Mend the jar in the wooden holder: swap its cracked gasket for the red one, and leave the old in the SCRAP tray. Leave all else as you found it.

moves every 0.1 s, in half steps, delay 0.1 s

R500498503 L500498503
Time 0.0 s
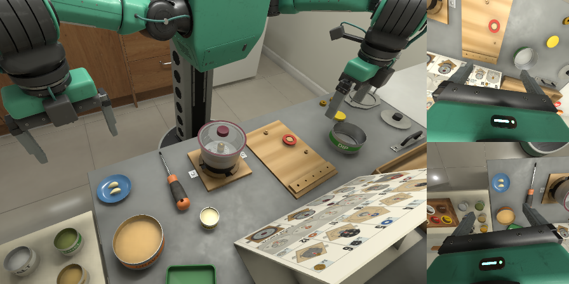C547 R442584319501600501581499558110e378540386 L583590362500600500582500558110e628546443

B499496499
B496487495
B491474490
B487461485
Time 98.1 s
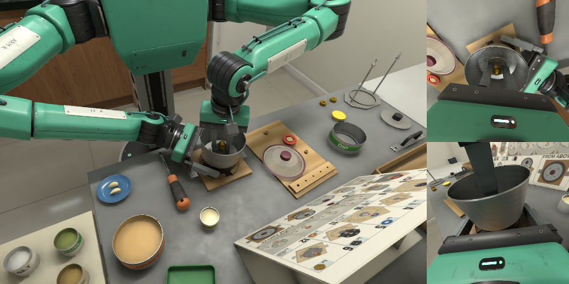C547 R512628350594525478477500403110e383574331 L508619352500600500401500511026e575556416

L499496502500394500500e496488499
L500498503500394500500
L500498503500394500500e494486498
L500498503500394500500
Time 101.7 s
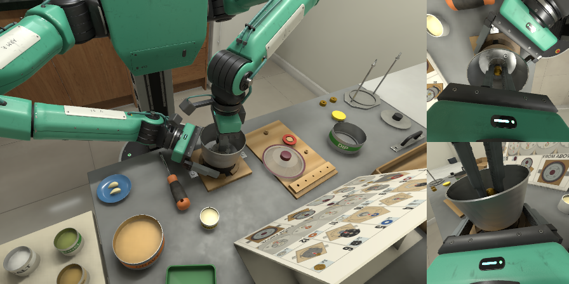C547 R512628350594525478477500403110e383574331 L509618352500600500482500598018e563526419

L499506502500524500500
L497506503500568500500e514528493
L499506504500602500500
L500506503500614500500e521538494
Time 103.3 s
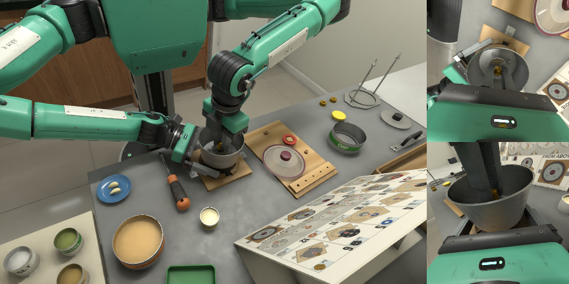C547 R512628350594525478477500403110e383574331 L509619351500600500557500418018e573546417

L499504504500592500500
L499504504500546500500
L499504504500514500500
hold
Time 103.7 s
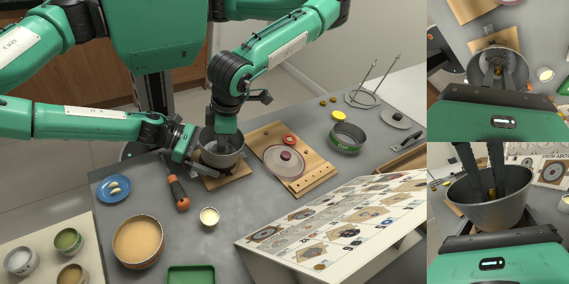C547 R512628350594525478477500403110e383574331 L509619351500600500499500400018e574549417

hold
L499504504500528500500
L499504504500554500500e500514494
L499504504502566501500
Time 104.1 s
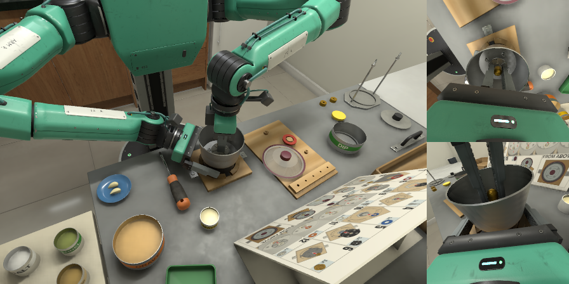C547 R512628350594525478477500403110e383574331 L509619351500600500491500400018e574550417

L499504504503568500500e498514493
L499504504501568498500
L499504504500568500505
L499504504500568500500e501512498
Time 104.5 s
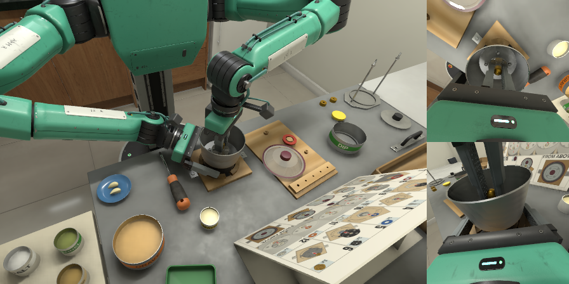C547 R512628350594525478477500403110e383574331 L508619351500600500446500416017e574551417

L499504504500568500500
L499504504501568498500
L499504504503568500500
L499504504502568501500e500510497
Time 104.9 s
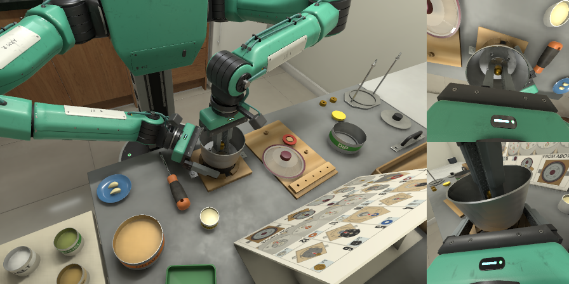C547 R512628350594525478477500403110e383574331 L508619351500600499413500451017e575554417

L500504503500568500500
L500504503500568500500
L500504503501568498500
L500504503501568498500e500510497
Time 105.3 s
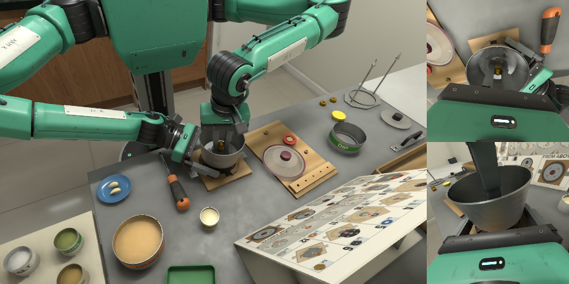C547 R512628350594525478477500403110e383574331 L508619351500600500400500498017e575555416

L500504506500564500500
L500504506500542500500
hold
L500504503501504498500
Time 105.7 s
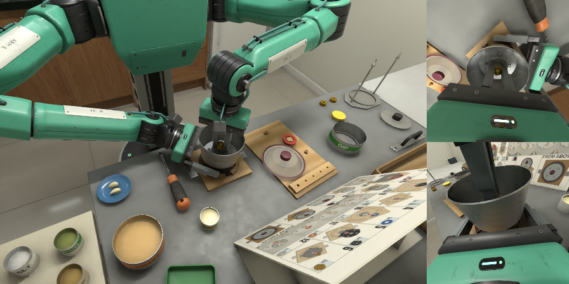C547 R512628350594525478477500403110e383574331 L508619351500600499407500536017e576557417

hold
L500504503501502498510
L500504503501500498509
hold
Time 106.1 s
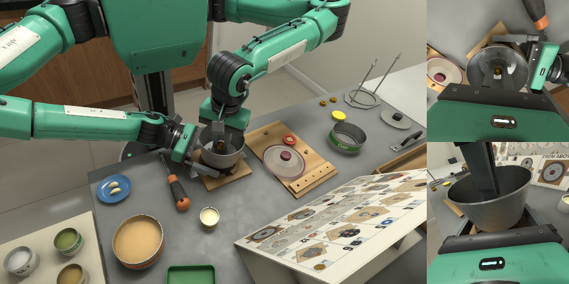C547 R512628350594525478477500403110e383574331 L508619351500600500408500539023e576557416

L500498503500500500500
L500496503500494500500
L500498503500454500500e499492502
L500498503500412500500
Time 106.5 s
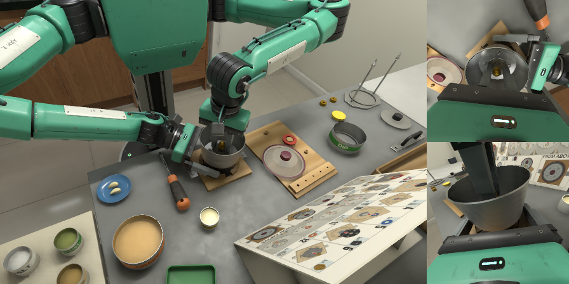C547 R512628350594525478477500403110e383574331 L508619351500600500408500539026e575557416

L500496503500390500500
L500496503498386499500e499486502
L500498503498386499500
L499498502500386500500e496486499
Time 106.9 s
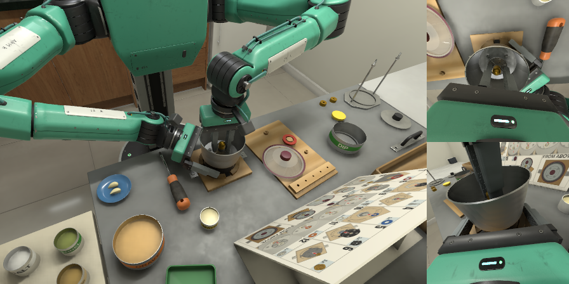C547 R512628350594525478477500403110e383574331 L509619351500600500406500467026e575554417

L500498503500386500500
L500496503500384500500e496482502
L500498503500384500500
L500498503500386500500e494482500
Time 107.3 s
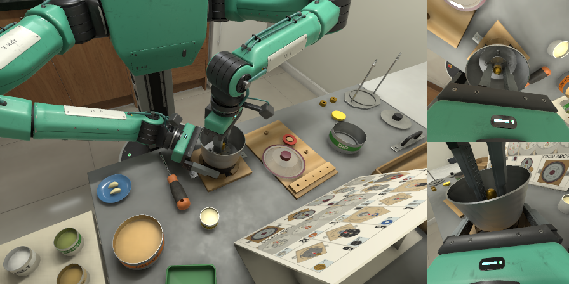C547 R512628350594525478477500403110e383574331 L508619352500600500461500408026e574551417

L499498502500386500500
L500498503500386500500e493482499
L500498503500384500500
L500496503500386500500e492480501
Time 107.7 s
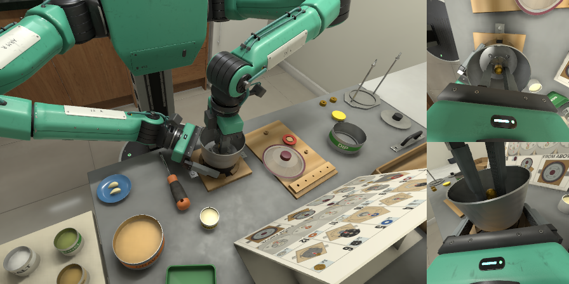C547 R512628350594525478477500403110e383574331 L508619352500600500533500406026e573547417

L500498503500386500500
L502496501500386500500e490478499
L499498502500386500500
L499496502500386500500e487476500
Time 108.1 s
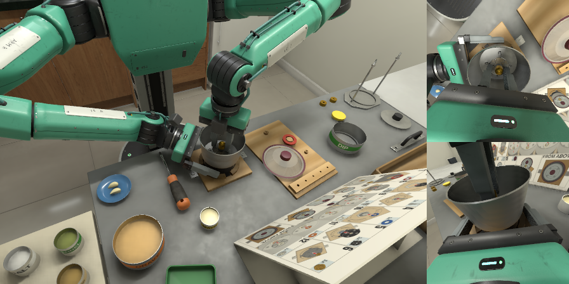C547 R512628350594525478477500403110e383574331 L509619352500600500596500471026e572542418

L500498503500386500500
L502496501500386500500e487474503
L500498503499386502500
L500496503498386499500e483470501
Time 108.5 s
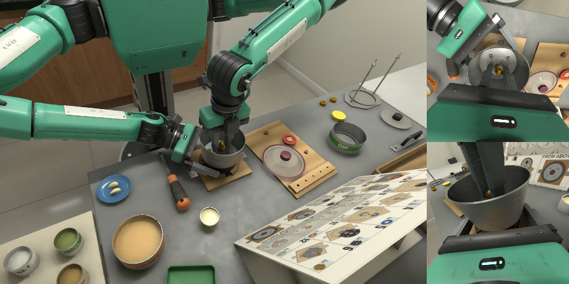C547 R512628350594525478477500403110e383574331 L509619352500600500585500552026e569536418

L500498503500384500500
L499496502500392500500e480472499
L500498503500432500500
hold
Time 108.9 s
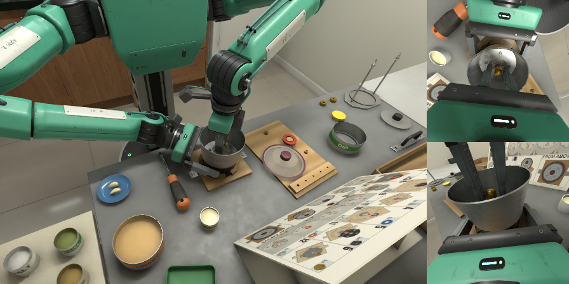C547 R512628350594525478477500403110e383574331 L509619352500600500520500598026e565530418

L500500503500496500500
hold
L500498503500500500495
L500498503
